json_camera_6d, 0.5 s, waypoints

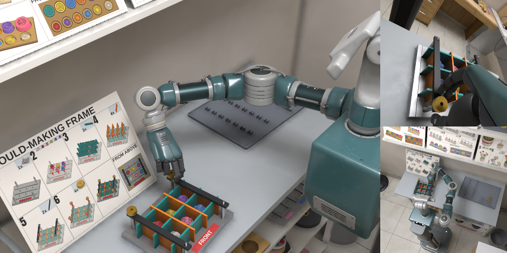R -52 129 1373, 0 78 62, 50 53 -68, 34, tips 15 22 125, 23 71 126, 6 71 125, -10 40 66, -21 39 60. Base. Camera 1034, -1 -79 -61
{"arm": {"position": [-0.052, 0.129, 1.373], "rotation": [0.864, -0.313, 0.395, 0.504, 0.535, -0.678], "gripper": 0.034, "thumb": [0.015, 0.022, 0.125], "index": [0.023, 0.071, 0.126], "middle": [0.006, 0.071, 0.125], "ring": [-0.010, 0.040, 0.066], "little": [-0.021, 0.039, 0.060]}, "base": [0.000, 0.000, 0.000]}

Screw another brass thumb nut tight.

{"arm": {"position": [-0.053, 0.128, 1.373], "rotation": [0.864, -0.312, 0.394, 0.503, 0.536, -0.678], "gripper": 0.004, "thumb": [0.019, 0.063, 0.110], "index": [0.022, 0.049, 0.119], "middle": [0.005, 0.050, 0.118], "ring": [-0.010, 0.040, 0.063], "little": [-0.021, 0.039, 0.057]}, "base": [0.000, 0.000, 0.000]}
